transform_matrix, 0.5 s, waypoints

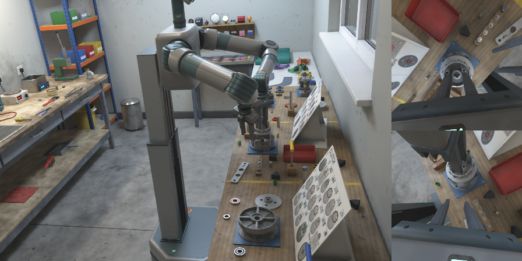R 378 -111 133, 0 37 -93, 79 -57 -23, 46. L 449 -1 129, 1 0 -100, -71 -71 0, 29. Base. Camera 543 -1889 953, -22 89 -40, 98 20 -10
right matrix: 0.616 0.788 0.003 0.378 0.730 -0.573 0.372 -0.111 0.295 -0.227 -0.928 0.133; gripper: 0.046
left matrix: 0.707 -0.707 0.008 0.449 -0.707 -0.708 -0.005 -0.001 0.009 -0.002 -1.000 0.129; gripper: 0.029
base: 0.000 0.000 0.000

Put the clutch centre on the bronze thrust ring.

right matrix: 0.604 0.797 0.001 0.378 0.736 -0.558 0.383 -0.111 0.306 -0.230 -0.924 0.129
left matrix: 0.708 -0.707 0.009 0.449 -0.707 -0.708 -0.011 -0.001 0.014 0.002 -1.000 0.107; gripper: 0.018
